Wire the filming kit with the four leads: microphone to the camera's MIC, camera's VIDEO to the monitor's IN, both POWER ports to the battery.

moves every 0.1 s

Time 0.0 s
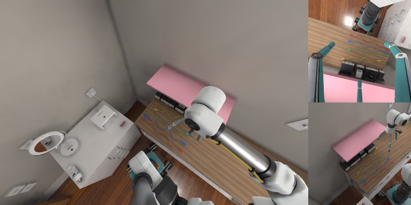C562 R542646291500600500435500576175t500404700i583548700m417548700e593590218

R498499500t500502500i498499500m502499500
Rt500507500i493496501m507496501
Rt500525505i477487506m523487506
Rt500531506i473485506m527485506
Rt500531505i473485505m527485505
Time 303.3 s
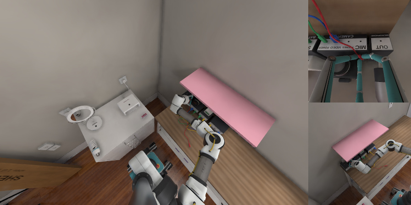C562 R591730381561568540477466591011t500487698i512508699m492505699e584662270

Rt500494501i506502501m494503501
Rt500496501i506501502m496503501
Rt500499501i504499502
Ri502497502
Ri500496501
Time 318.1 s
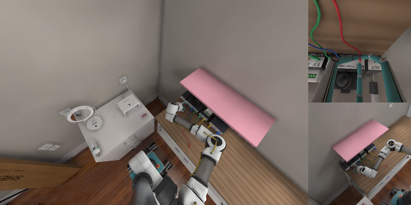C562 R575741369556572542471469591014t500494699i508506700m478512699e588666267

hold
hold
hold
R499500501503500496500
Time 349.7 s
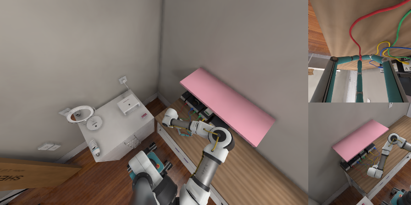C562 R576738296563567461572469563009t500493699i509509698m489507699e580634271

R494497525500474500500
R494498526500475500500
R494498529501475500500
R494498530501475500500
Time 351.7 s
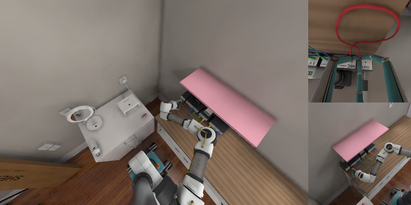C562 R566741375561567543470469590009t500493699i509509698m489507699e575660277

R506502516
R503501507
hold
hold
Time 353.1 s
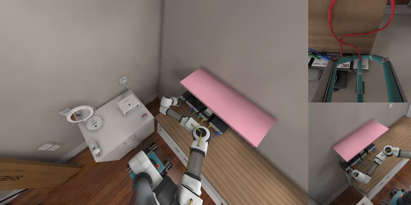C562 R568741382561569539475470592009t500493699i509509698m489507699e570664279

hold
R499499500500501500500
hold
R500499499
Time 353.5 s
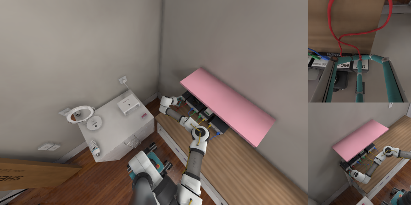C562 R568741383561569538476470592009t500493699i509509698m489507699e569664280

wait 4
R500498499
hold
hold
hold
R500499501
R501499502
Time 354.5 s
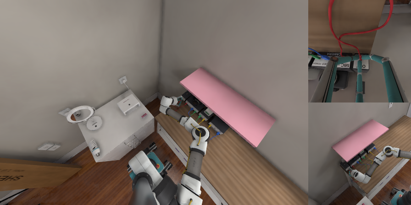C562 R568741383561569538476470592009t500493699i509508698m489507699e569664280

R502499503
R503499503
R504498504
R505498504
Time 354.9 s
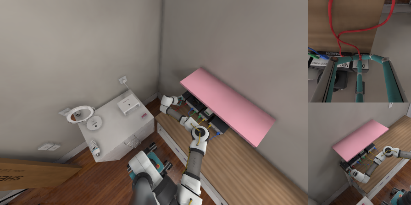C562 R569741384561569538476470592009t500493699i509508698m489507699e569664280

hold
hold
R502499501
hold
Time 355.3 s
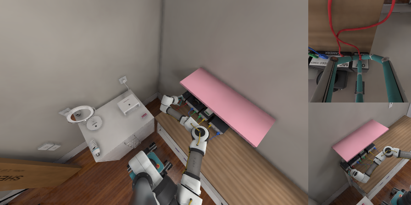C562 R570741385561569538476470592009t500493699i509508698m489507699e569664280

hold
hold
hold
Rt500492499i504502500m496502500
Rt500494498i505503500
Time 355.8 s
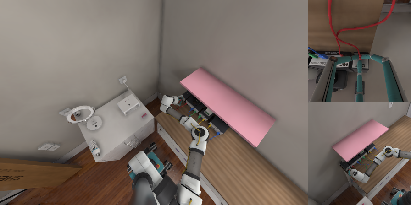C562 R570741385561569538476470592011t500491699i510508698m488507699e568665280

Rt500494498i507504500
Rt500495500i503502500
Rt500498502i500499501
Ri498497501
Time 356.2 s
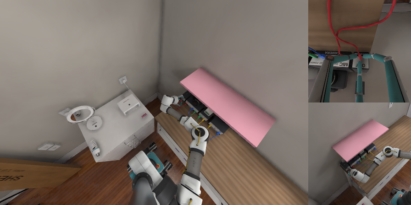C562 R570741385561569538476470592022t500484699i515510699m485509699e568665280

hold
hold
hold
R497500497502498498500
R495501495504497497500
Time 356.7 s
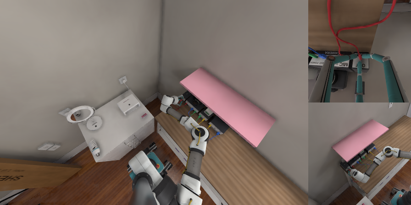C562 R570741385561569539476470592020t500484699i513508699m485509699e569665280

R493502493506496495500
R493503493506496495500e508509494
R492503493506496496500e508513494
R494503494505497496500e507514494
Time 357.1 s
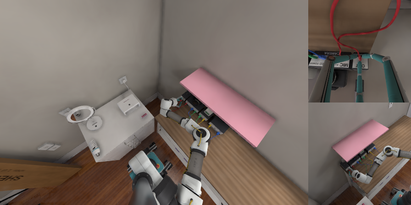C562 R568742383563563545470465589020t500484699i513508699m485509699e572667278

R495501496504498498500e505511496
hold
hold
hold
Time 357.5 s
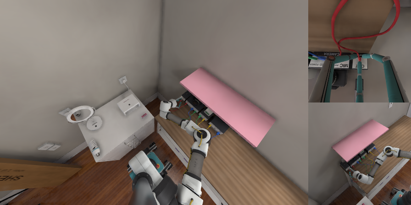C562 R567742383563560549468463587020t500484699i513508699m485509699e573669277

hold
R501499500
R502498501500500499500
R502498501
R501498501
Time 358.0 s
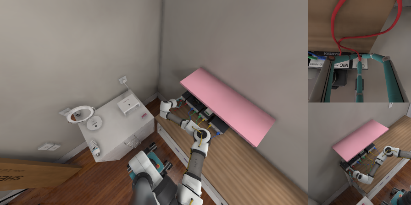C562 R568742383563560549468463587020t500484699i513508699m485509699e573669277

hold
hold
hold
Rt500510499i488492496m504498500
hold
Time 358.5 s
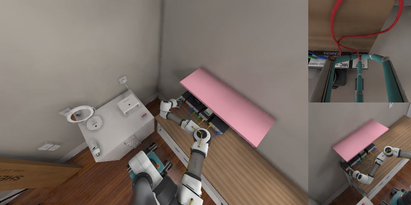C562 R568742383564560549468463587011t500490699i508505697m487508699e573669277

Rt500510498i488493496
Rt500512497i488492495
Ri487490494
Ri488488493
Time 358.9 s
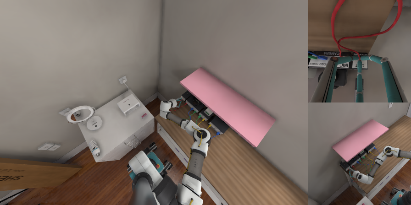C562 R568742383564560549468463587006t500493699i505506697m489507699e573669277

Ri490485493
Ri491483493
Ri492482493
hold
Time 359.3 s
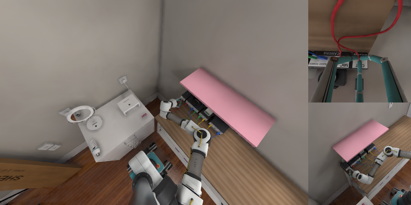C562 R568742383564560549468463587006t500491700i505504696m489507699e573669277

hold
R500499501
R502499503501501501500
R503499504
R504499504502501501500
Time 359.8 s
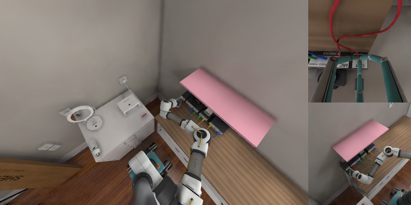C562 R568742384563560549469463587007t500490700i505503696m489507699e573669277

hold
hold
R503499502i489496498
Ri489498498
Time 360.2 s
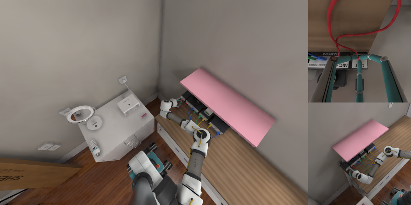C562 R568742384563560549469461587007t500489700i505502696m489507699e573670277

R503499502i489498498
Ri489494496
Ri490490495
R504499502i491486494m500499500
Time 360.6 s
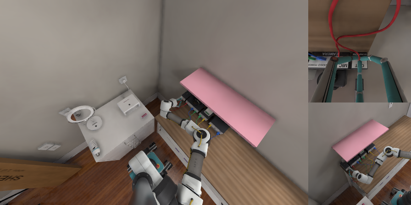C562 R568742384563560549469461587006t500492700i503506696m488507699e573670277

R505499503501501500500
R506499504
R507499504501502501500
R507498504
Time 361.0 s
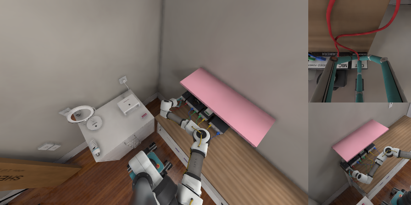C562 R569742385563560549470461587006t500490700i503504696m488506699e573670278

R507498504501501500500i491492497
Ri492491497
R505499502i492490497
Ri492488496
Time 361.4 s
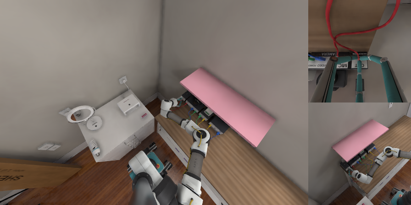C562 R569742385563560549471460587006t500490700i504504696m488506699e573670277

Ri492486496
R504499501i492485495
R502499499500500499500
R501499497499499499500
